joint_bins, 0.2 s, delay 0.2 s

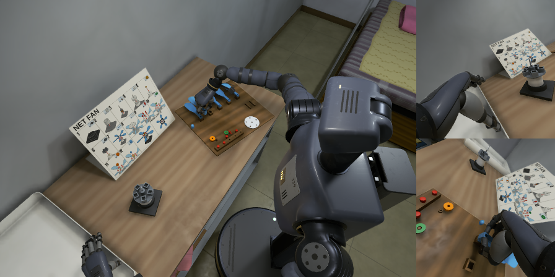R joints -13 65 11 86 99 -66 -62, 425 -501 80, 0 1 -100, 70 71 1, 2, tips 18 33 106, 18 58 108, 6 44 63, -10 41 56, -22 41 51. L joints 48 41 -46 64 120 -46 -56, 668 212 151, 16 -54 -82, -67 55 -50, 96, tips 15 12 123, 21 -106 124, 4 -106 125, -13 -107 122, -28 -104 102. Torso joints 722. Base. Camera 358 361 1088, 2 -57 -82, -99 -11 5

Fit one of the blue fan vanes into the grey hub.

165 120 96 137 110 122 156 0 128 128 128 128 128 128 128 128 128 128 128 128 128 128 128 128 128 128 127 128 128 128 255 128 128 128 128 128 128 128 128 128 128 128 128 128 128 128 128 128 128 128
